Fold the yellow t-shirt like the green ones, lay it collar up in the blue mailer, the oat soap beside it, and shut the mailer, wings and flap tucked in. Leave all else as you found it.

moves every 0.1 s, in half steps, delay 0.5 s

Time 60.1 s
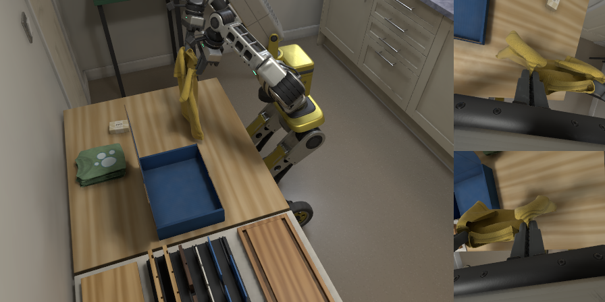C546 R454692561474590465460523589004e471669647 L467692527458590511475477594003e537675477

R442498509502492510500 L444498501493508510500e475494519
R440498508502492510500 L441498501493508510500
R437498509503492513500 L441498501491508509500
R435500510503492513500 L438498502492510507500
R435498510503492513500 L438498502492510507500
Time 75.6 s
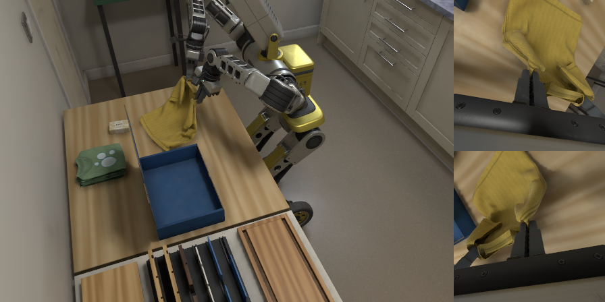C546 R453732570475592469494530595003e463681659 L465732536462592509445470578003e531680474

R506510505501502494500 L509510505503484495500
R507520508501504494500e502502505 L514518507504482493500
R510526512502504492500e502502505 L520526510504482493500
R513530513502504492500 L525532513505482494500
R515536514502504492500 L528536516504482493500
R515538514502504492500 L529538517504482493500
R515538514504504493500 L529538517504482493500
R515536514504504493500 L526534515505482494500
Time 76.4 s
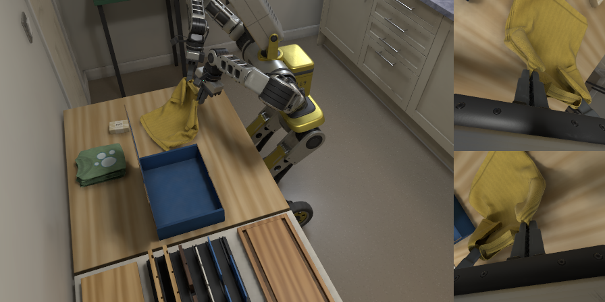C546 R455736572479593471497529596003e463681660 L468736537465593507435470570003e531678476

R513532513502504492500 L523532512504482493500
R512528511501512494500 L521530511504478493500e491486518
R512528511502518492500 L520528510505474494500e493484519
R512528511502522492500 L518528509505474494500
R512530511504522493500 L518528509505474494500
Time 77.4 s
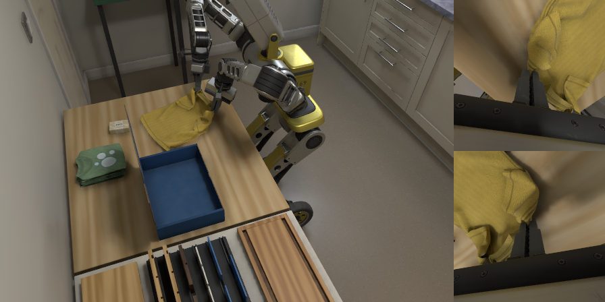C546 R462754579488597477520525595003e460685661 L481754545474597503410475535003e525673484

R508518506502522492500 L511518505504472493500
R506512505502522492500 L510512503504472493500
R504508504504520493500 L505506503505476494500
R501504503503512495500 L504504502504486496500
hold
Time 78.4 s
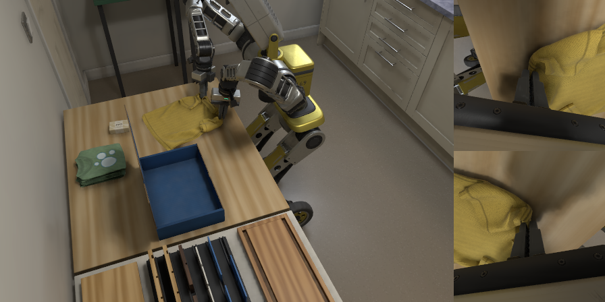C546 R466763582494599484554517582003e458686658 L487763548483598502402483493003e520671490

R504504504506490496500 L504502502500508491500
R506504505507490495508 L505502503501510494508
R506502505507492495500 L507504504501510494500
R506502505506492496500 L510504503500508491500
R510502507506492496500 L509502505500508491500
R512502508504492496500 L512502506501508494500
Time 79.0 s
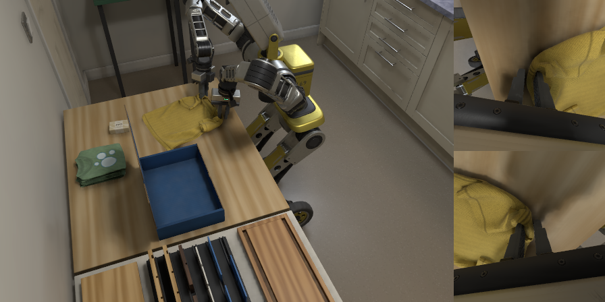C546 R467763583496599487551513585016e458686657 L488763548487599503401487497016e519673489

R514502507504492496500 L514502507503508495500
R518502509504492496500 L518500509503508495500
R519500512504492496500 L520500510503508495500
R519500512504492496500 L521502511501508494500
R520502510505494494500 L521502511501506494500
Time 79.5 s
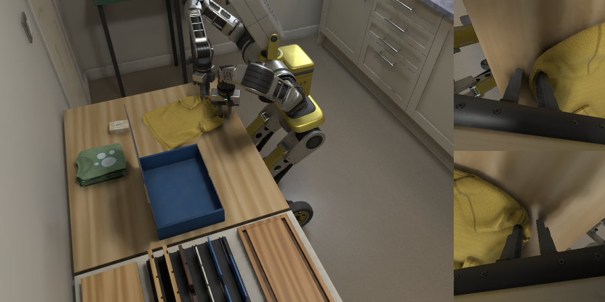C546 R469764584501600493544506590024e457686656 L490764549494600504400494505024e517675488

R521502511505494494500 L520500510504506493500
R519500512504492496500 L518500509504508493500
R515500510503492495500 L514500507501508494500
R510500507503492495500 L511500505501508494500
R506498505504492496500 L507498504503508495500
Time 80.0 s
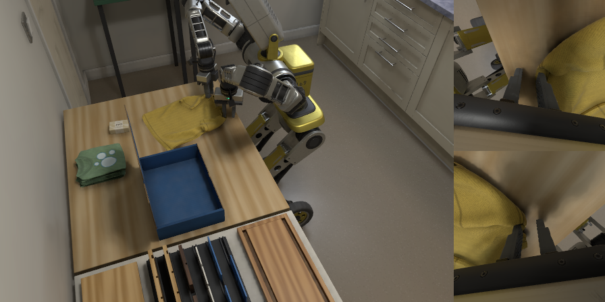C546 R474764587506600497538500593024e457687656 L496764552500600506401499512024e516676488

R501488503503492499500 L504488500501510498500
R496474504499490502504 L502472496499512502504
R493454505496490503500 L500454491500512504500
R494440504497490501500 L498442486500514504500
R494436504499490502500 L499438484499514502500
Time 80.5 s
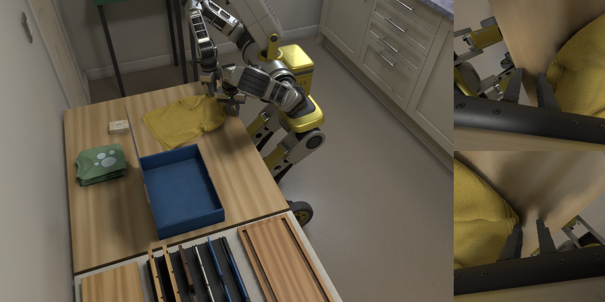C546 R478764590510599502530495595024e457687656 L499764554507599508402505520024e514678487

R489440504498488504500e519482516 L496440485499514502500e534492486
R484446501497486505500 L489444481496516504500e528492489
R475450496497484505503 L482450478495518506503e519500489
R462452490499484506500 L471452469495520506500e513506487
R454450485498484508504 L463452463495522506500e511506488
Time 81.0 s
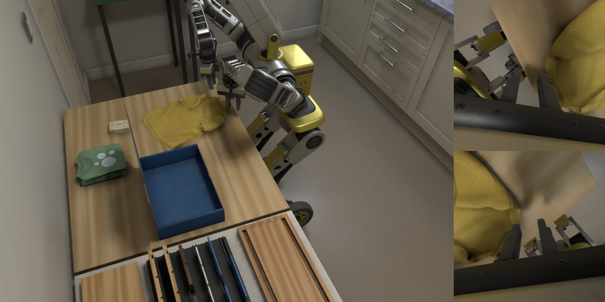C546 R477751591509600501521497598028e460685661 L499751551505600507405502532028e521677482

R448452483498482508500 L455452460495520506500e508506488
R442454482498482508500 L450454457495520506500e504508493
R439456478498482508500 L448456456495520506500
R441460479498484508500 L449460459495520506503
R449466481498484508503 L454466463493520505500
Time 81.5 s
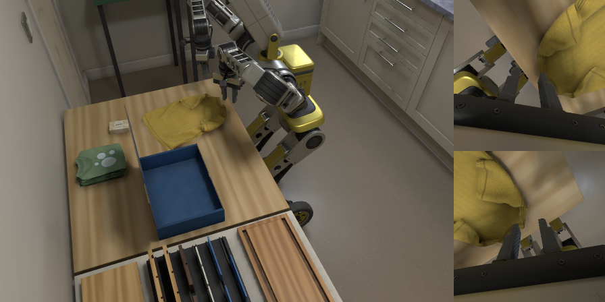C546 R467735589502600499505501600032e463682661 L492735542500600502414499550031e527677479

R454472484497482510500 L458472468493520505500
R466480487497482510500 L469480477495520506500
R478488491498484508500 L480488486495520506500
R488494496 L490494493
R496498498499498502500
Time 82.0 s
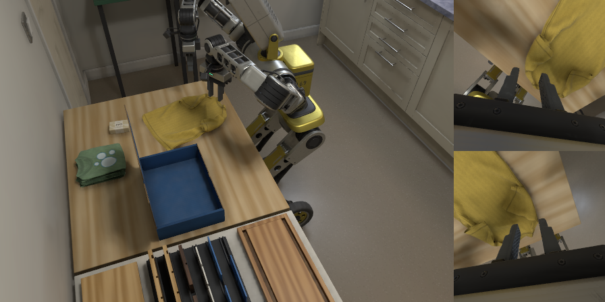C546 R453725584496600497490502599035e461681656 L480725532495600498423498564034e527679477

R500500500 L499500502499500502500
hold
R502500501500502500503 L500500500
R504504493501508498500 L496502496501502498500
R507508486499516497500 L488508492501504498500
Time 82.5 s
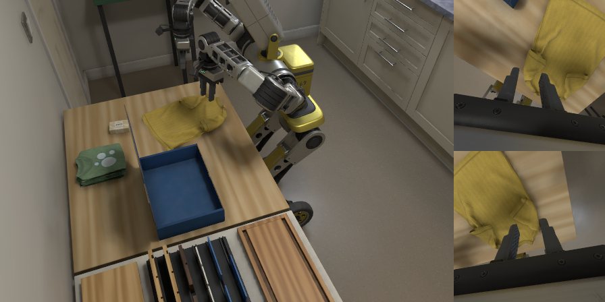C546 R447722581491599495479503598035e460681654 L475722528491600495432498574034e526680477

R514514473499522497500 L478514486501506498500
R518518464499522497505 L471518483501506498500
R523524454499520497500 L462524478501506498500
R526528448499520497503e499486453 L455528475501504498500
R528532445499522497500e502486447 L452530471499504497500
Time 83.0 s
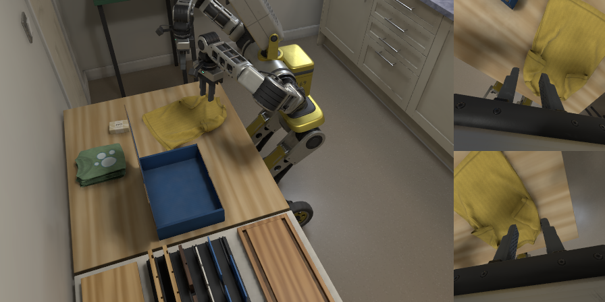C546 R448723580491600495485503599038e460681653 L474723527491600495434498575034e525680476

R529532443499522497503 L452532471499506497500
R529534443500520496500 L451534473501506498500
R528534445499520497503 L453536474501504498500
R524534452499522497500 L458534477501504498500
R521532459497520496500 L463534479501506498500e482512504
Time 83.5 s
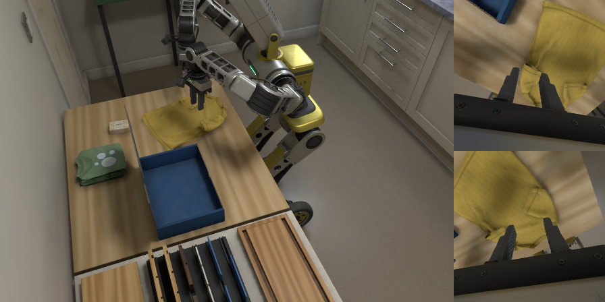C546 R455730567493600497506504600046e460678641 L463729521493600496438499578034e520685476

R518532464499518497500 L466536483
R516534468499516497500 L469538486501504498500
R517536471501514498500 L471544486
R516538472501512498500 L471548486501502498500
R516538472501512498500 L475550487501502498500
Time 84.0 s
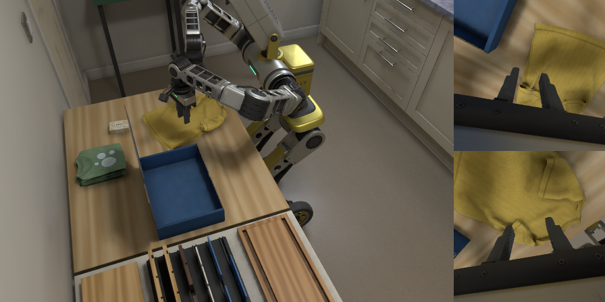C546 R462739553495600497525504597052e461678627 L451739514496600498442500581034e513690476

R514538473502514496500 L475548487501502498500
R512534477499514497500 L479544489501502498500
R511530483499512497500 L482538491503504499500
R508522488501512498500 L488528494
R505514491501514498500 L493516496501502498500
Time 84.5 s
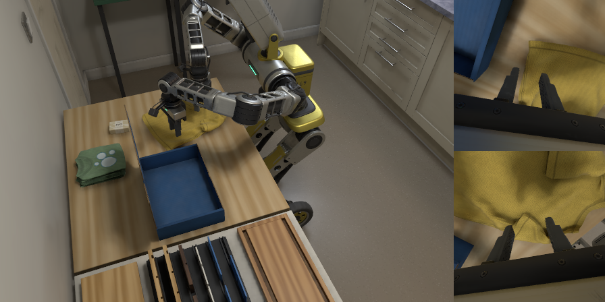C546 R467749545497600499538502592052e461680616 L443751510498600499444500583034e508697477

L496508500
hold
L500500500
hold
R500500500
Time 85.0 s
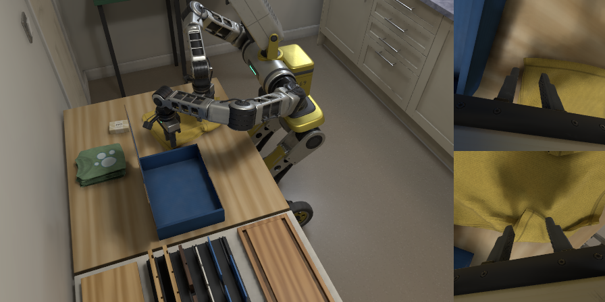C546 R469756541499600500550500586052e461682610 L439760508500600500446500584034e504702477

R500504500 L500502500
R499510502501500498497 L499506502
R498520504 L498514504
R497524505500500500500 L497518505
R496526507 L497518505
R496526507500500500497 L496518503
R497524505 L496514503
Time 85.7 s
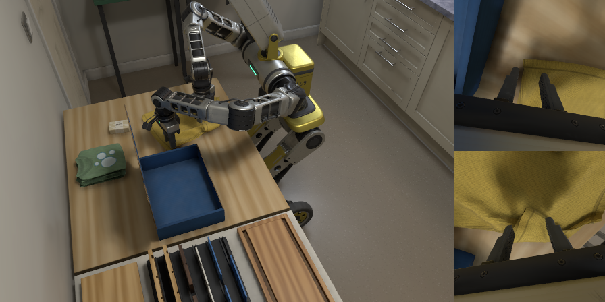C546 R469757541500600500551500586052e461683610 L438761508500600500446500584034e504702478

R499518502 L497510501
R499510502 L499506502
R500506500500500500494 L500504500500500500495
R498504499
R497502496500500500494 L501504498500500500496
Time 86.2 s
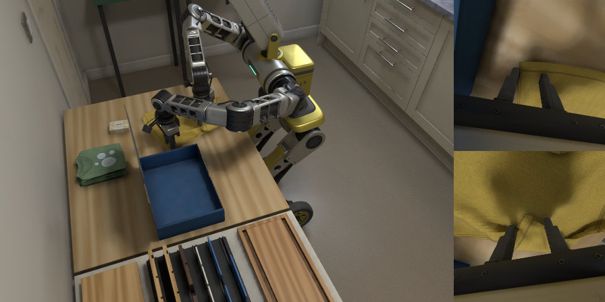C546 R469764542500600500551500586046e459685610 L437766509500600500446500584034e502704478

R496502494
R496502494500500500494 L501504498498500499496
R496502494
R496502494500500500494 L501504498501500498495
R496502494 L502504496501500498500
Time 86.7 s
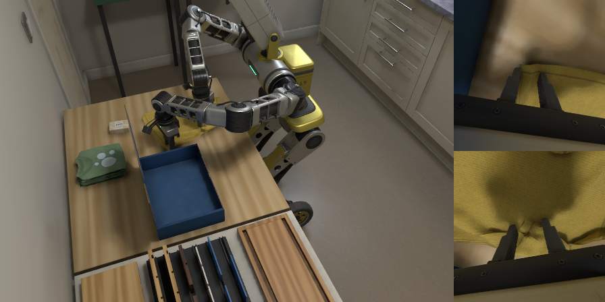C546 R468766542500600500551500586034e459686609 L437766509499600500446499584025e502704478

R496502496502500501495 L502504496500500500496
R496502496
R496502494500500500494 L502504496498500499496
R496502494
R496502494500500500496 L501504498499500497497
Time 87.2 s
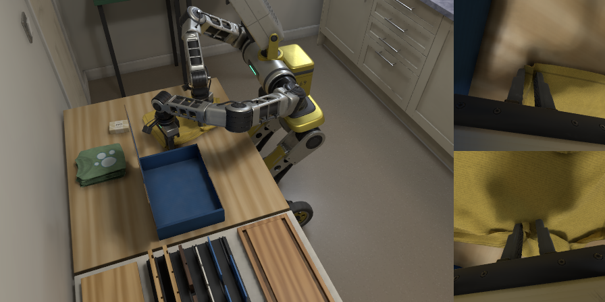C546 R467766540500600500551500586023e459687608 L437766509500600501446499584017e502704478

R496502494
R496502494500500500495
R496502494 L501504498500500500500
R496502494
hold
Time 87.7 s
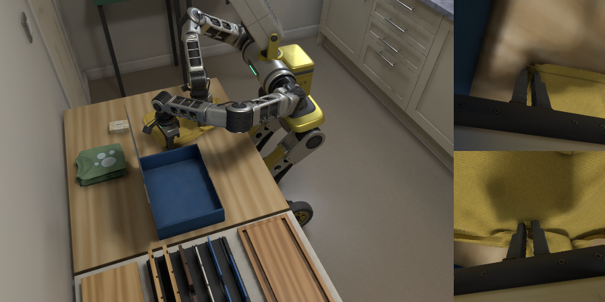C546 R466766539500600500551500586006e459687607 L437766509499600500446500584004e502704478

hold
hold
R499494502500506500500 L501500498
R501488507500512500500 L501494498
R503480513500514500500 L499486502
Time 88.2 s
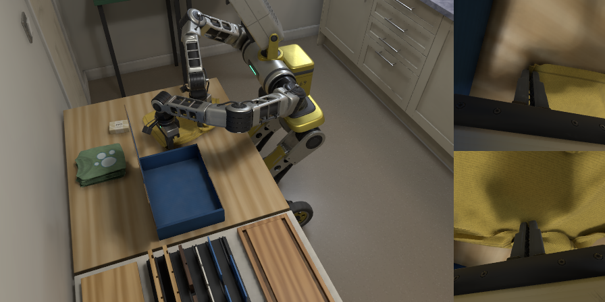C546 R466766538500600500551500586004e459688606 L437766509500600500446500584004e502704478

R503474517500514500500 L497480505
R501474521500514500500 L497480505
R501480521500514500500 L497482505
R500486522500514500500 L496488507
R501492525500516500500 L494492508
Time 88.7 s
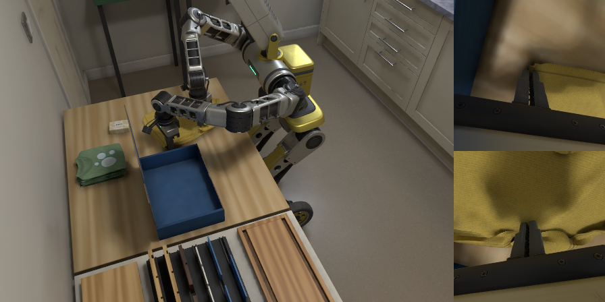C546 R466762540500600500558500581004e460686608 L437764509500600500446500584004e502704478

R497496528500518500500 L493494510
R498496530500518500500 L494494512
R498496530500518500500 L492494512
R496496529500518500500 L492496512
R496498529500518500500 L493498510
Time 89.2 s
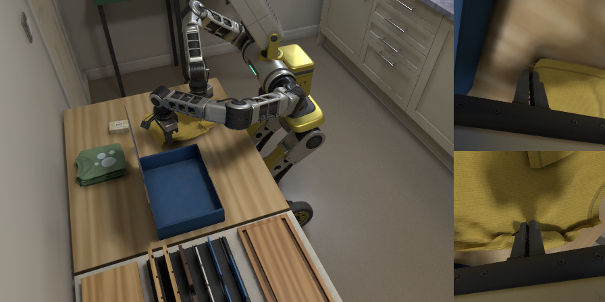C546 R466758546500600500569500572003e461681614 L436761511500600500446500584004e501702480

R497500528500518500500 L493500510
R498502526501518498500 L493502510
R496504525501516498500 L493504510
R496506525502514501500 L493506510
R497508523502514501500 L493506510
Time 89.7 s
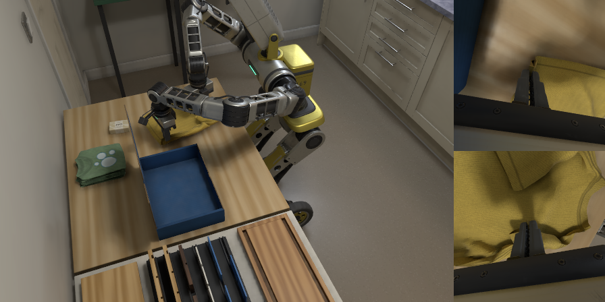C546 R465757554500600500580500560003e461678622 L434759514500600500446500584004e499702482

R497512523500514500500 L494508508
R497512523500514500500 L494510508
R499510520500514500500 L495510509
R498510517500514500500 L496510507
R496508512500514500500 L496508504
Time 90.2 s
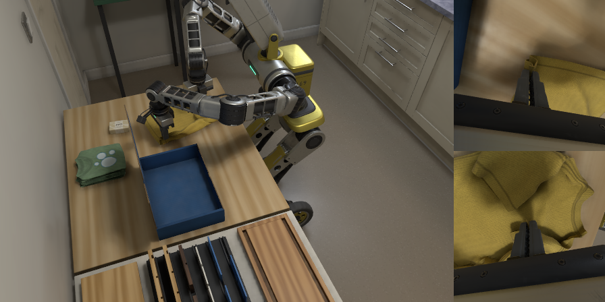C546 R464759561500600500588500547003e462676627 L432761517500600500447500584004e497702485

R498504508500512500500
hold
hold
R500502500500502500500
hold
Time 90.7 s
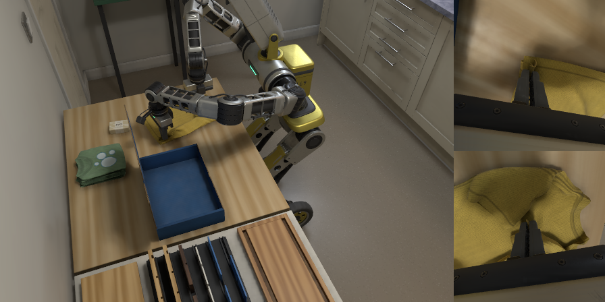C546 R464762566500600500593500536003e462676631 L431763518500600500446500584004e495703486

hold
R501500498500500500510 L499502502500500500505
R500502500500500500506 L498504504500500500509
R500506500 L498506504
R499506502500500500503 L497506505500500500507
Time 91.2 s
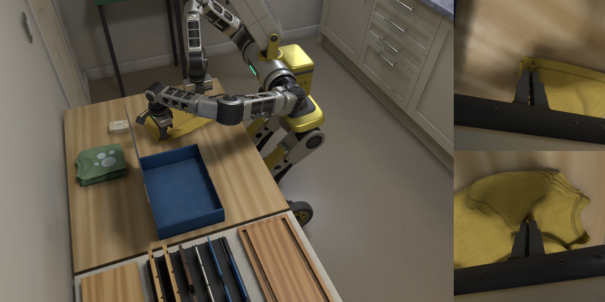C546 R464762566500600500594500533003e462675631 L431763518500600500446500584004e495703486

R499506502 L496504507
R499504502500500500506 L496504507
L493502510
R499500502500500500506 L491502513
L488502519
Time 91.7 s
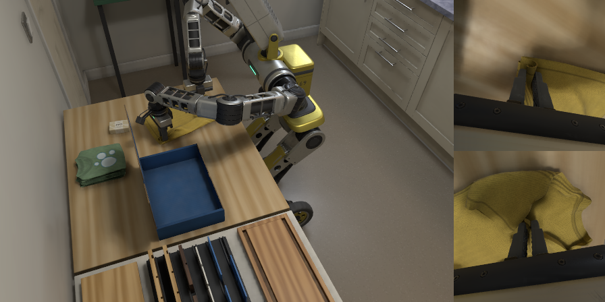C546 R463763566500600500594500533012e462676631 L430764520500600500447500584020e494704487

R498498504500500500506 L487500521
R498498504 L484500523
R497496505500498500500 L483500525
R494490508500488500500 L485500526
R491482509500478500500 L486500522
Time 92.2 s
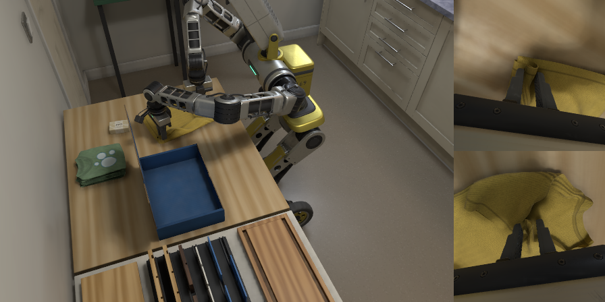C546 R463763567500600500594500533024e462676631 L428765523500600500446500584020e492705490

R487472513500474500500 L488500519
R483462516500474500503 L490500515500500500503
R479454519500474500500 L494490512
R479454519500474500500 L498480513500500500505
R478458518500474500500 L502466510
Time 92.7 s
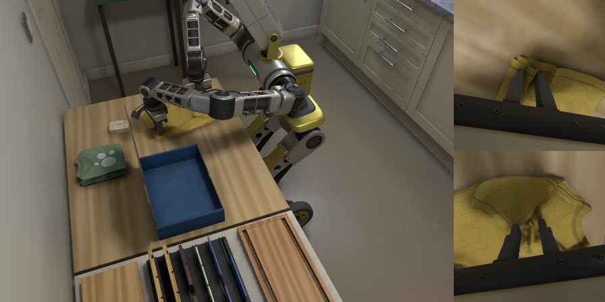C546 R462761568500600500591500541030e461676634 L424765529500600500446500584020e488706496

R475464514500474500500 L504456509500500500504e506472510
R470470511500472500500 L505452507
R465476507500470500503 L510454507500498500500
R456478502502468501500 L515460505500490500500
R448478501502468501500e491508495 L522462505500482500500
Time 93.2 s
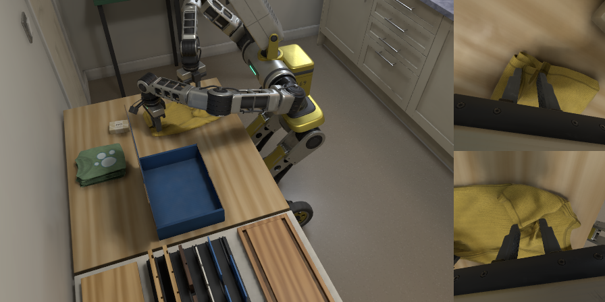C546 R456749573500600500578500563033e461677643 L423760533500600500446500584026e487704500

R441478497500468500500e490510493 L532462507500478500500
R437480495500468500500 L541460507500478500503
R434482493499466502500 L548460507500478500500
R433482491499466502500 L553462507501476498500
R437484493500468500500 L554464509501476498500
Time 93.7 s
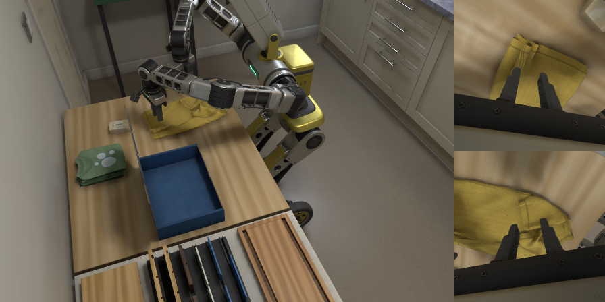C546 R445742575500600500557500582036e459680645 L426748535500600500440500580030e490697500

R441486493500468500500 L552468508500478500500
R448488492499468502500 L546472506500478500500
R457490492499468502500 L540476505501478498503
R467494494500468500500 L529482504501478498500
R479498496502470501500 L519490503500480500500
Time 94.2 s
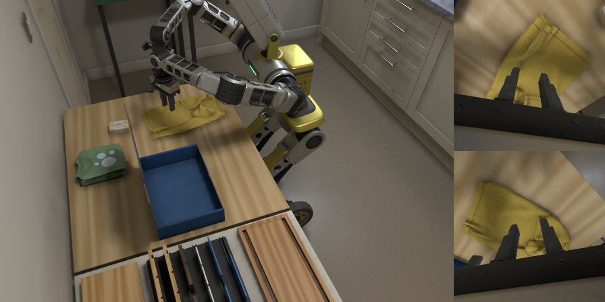C546 R428737573501600500529500596036e455684639 L439738537500600500424500565033e498688494

R490498497499480502500 L508496502500488500500
hold
R500500500500500500500
hold
R500500500 L500500500500502500500
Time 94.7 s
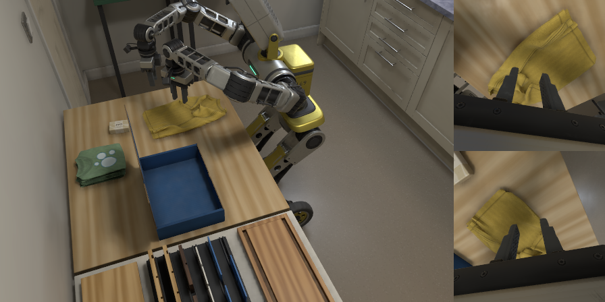C546 R417735571500600500499500600036e453688633 L449732538500600500412500548036e504683491

R500502500500496500500 L501502503500514500500
R498502499500492500500 L501502503500528500500
R495504497500490500500 L502502505500534500500
R491506495500488500497 L503504508500536500500
R489508495500490500500 L504506511500536500500
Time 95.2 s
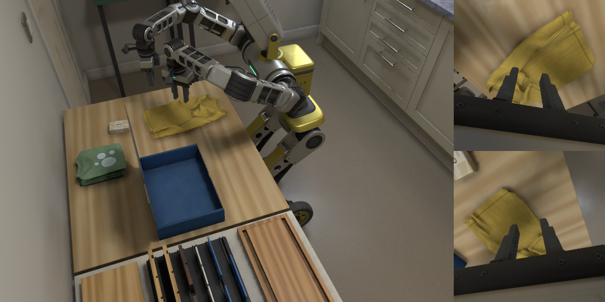C546 R417734571500600500496500600036e452688633 L449732538500600500412500547036e504683491

R489508495500490500500 L504506513500536500500
R488510494500490500500 L505508516500536500500
R486512493500490500500 L504508518500534500500
R487512491500490500500 L503508520500534500500
R487512491499490502500 L504510518500534500497
